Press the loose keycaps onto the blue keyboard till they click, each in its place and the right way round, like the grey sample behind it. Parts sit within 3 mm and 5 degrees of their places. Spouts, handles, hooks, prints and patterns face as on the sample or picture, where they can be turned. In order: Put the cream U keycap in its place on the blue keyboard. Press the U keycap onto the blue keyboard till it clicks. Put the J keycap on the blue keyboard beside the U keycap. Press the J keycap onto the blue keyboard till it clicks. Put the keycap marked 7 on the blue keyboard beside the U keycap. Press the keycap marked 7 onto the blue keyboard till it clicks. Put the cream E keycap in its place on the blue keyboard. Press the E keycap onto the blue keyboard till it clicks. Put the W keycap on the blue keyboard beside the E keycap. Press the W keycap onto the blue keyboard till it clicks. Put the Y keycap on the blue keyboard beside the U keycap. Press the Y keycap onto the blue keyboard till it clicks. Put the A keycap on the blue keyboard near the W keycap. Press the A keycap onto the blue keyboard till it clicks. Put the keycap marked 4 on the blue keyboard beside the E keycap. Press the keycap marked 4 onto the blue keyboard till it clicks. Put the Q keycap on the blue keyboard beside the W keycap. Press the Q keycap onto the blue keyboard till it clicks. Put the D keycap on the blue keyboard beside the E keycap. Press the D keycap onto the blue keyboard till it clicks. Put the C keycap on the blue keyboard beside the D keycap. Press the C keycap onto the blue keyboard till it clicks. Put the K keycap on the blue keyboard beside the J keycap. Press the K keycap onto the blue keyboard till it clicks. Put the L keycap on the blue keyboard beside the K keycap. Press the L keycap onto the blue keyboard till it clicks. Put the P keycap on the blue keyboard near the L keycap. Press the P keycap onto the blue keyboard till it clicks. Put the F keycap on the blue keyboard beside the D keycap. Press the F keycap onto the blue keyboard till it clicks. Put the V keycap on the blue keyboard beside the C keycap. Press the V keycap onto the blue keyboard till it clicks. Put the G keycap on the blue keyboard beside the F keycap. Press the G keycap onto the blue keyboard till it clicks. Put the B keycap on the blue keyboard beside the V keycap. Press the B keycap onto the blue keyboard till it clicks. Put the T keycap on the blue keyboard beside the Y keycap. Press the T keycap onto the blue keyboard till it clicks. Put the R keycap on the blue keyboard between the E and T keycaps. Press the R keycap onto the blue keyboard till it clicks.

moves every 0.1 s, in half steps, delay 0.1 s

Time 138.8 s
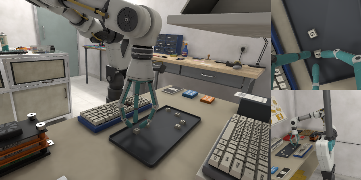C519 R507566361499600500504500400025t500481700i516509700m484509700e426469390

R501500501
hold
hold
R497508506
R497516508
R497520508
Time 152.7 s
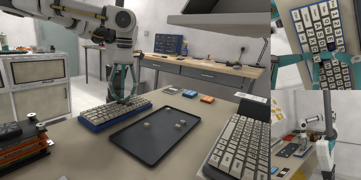C519 R492562403500600501506501400017t500486700i513508699m487508700e404477396

Rt500498500i501501500m499501500
Rt500498500i502501500m498501500
Rt500497500i502502500m498501500
Rt500497500i501501500
hold
Ri500499500
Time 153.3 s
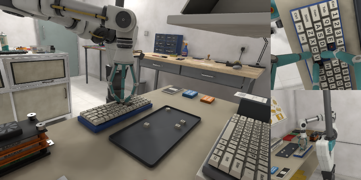C519 R492562403500600501506501400023t500482700i516510699m485509700e404477396

R500494503
R500490503
hold
R500492503
hold
hold
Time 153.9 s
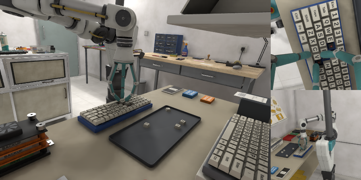C519 R492561403500600501506501400023t500482700i516509699m485509700e404477396

hold
R501498499t500503500i498499500m502498500
R503500497t500505500i496498500m504497500
R503500497t500505500i496498500m504497500
Rt500505500i496498500m505498500
R501500501t500505500i496498500m505498500
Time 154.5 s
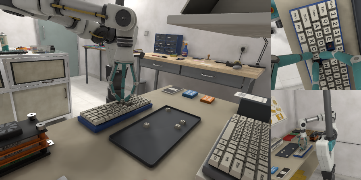C519 R492561402500600501506501400013t500488700i511507699m489506700e404476396

R500500503t500505500i496498500m505498500
R500504503t500505500i496498500m504497500
R500508503t500505500i496497500m504497500
R500514503t500505500i496497500m504497500
R500520503i496497500
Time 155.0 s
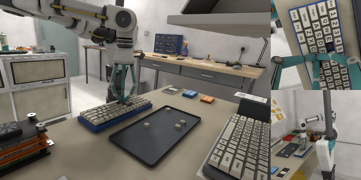C519 R492562402500600501506501400000t500495700i507504700m495503700e405476396

R500528503t500502499i498499499m502498499
R499536501
hold
R499534501
hold
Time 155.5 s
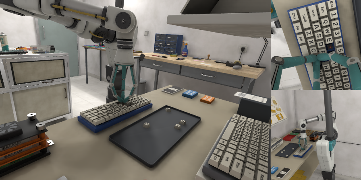C519 R492563402500600500506500400000t500497698i507505699m495505698e405476396

hold
R497508500
R499488499
R504482496t500496501i501499499m498499501
R513480491t500490501i506503500m493503501
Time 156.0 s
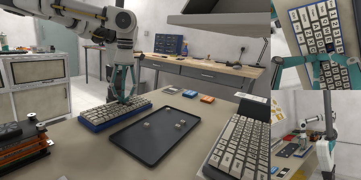C519 R492562401500600501506501400001t500494699i507504699m495504699e405476396

R534478475499498499500t500487500i509505500m490505500
R555480456497496500500i508505500m491505500
R575490437499494501500t500495500i505502500e576450483
R589502428500492500500i502501500
R596516421499492499500
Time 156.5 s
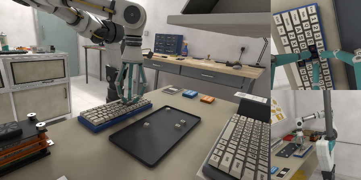C519 R503560391499600501509501400024t500481699i516509699m484509699e418466393

R593524421499492499500
R580528430499492499500
R565526447
R540520467499496499500
R521512484
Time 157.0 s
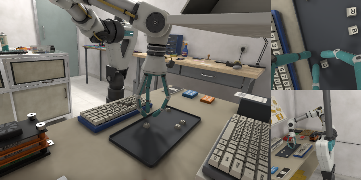C519 R519565377499600501514501401024t500481699i516509699m484509699e436463390

R506504497499498499500
hold
hold
R500498503
hold
hold
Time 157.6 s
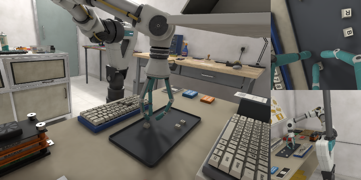C519 R520566376500600500515500401024t500481699i516509699m484509699e437463389

R493498495500498500500
R488498487500496500500
R480496475500492500500
R475496469499490499500
R477498475500490500500
R484500485500492500500
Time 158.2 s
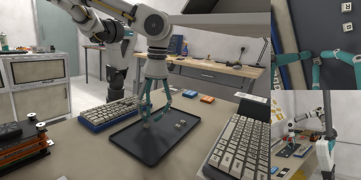C519 R517566372500600500519500402024t500481699i516509699m484509699e433465389

hold
hold
hold
R500506503
R500514503
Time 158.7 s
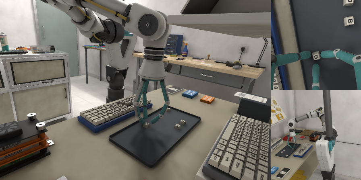C519 R515567370500600501522501402024t500481699i516509699m484509699e433466389

R498518504
R498514504
hold
hold
hold
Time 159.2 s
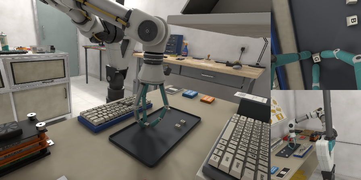C519 R515570370500600501522501402024t500481699i516509699m484509699e433466389

Rt500505500i496498500m504498500
hold
Rt500505500i496498500m504498500
Rt500505500i496498500m504498500
Rt500501500i500499500m501499500
Rt500501499i499499499
R500494503m501499499
